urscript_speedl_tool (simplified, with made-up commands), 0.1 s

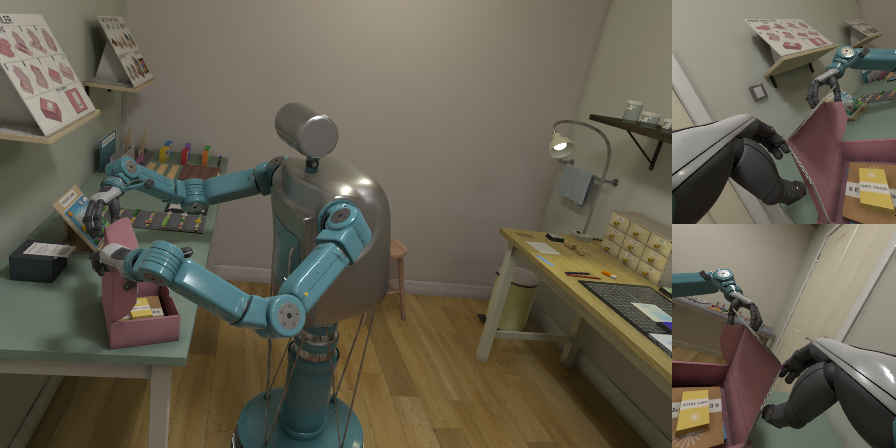R -516 576 1255, 23 85 -47, -28 -41 -87, 45, tips 15 17 124, 21 77 125, 4 77 125. L -400 575 1032, -26 85 47, 87 41 -26, 46, tips 15 -16 124, 21 -77 125, 4 -78 125. Base. Camera 1570, 5 34 94, 99 -16 0

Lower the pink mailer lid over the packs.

right: speedl(in_tool([0.019, -0.010, 0.020, 0.01, 0.00, 0.66]), a=5)
right: rq_move(134)
right: set_thumb([0.000, 0.000, 0.000])
right: set_index([0.000, 0.000, 0.000])
right: set_middle([0.000, 0.000, 0.000])
left: speedl(in_tool([0.021, 0.008, 0.020, 0.01, 0.00, -0.69]), a=5)
left: rq_move(134)
left: set_thumb([0.000, 0.000, 0.000])
left: set_index([0.000, 0.000, 0.000])
left: set_middle([0.000, 0.000, 0.000])
set_base([0.000, 0.000, 0.00])
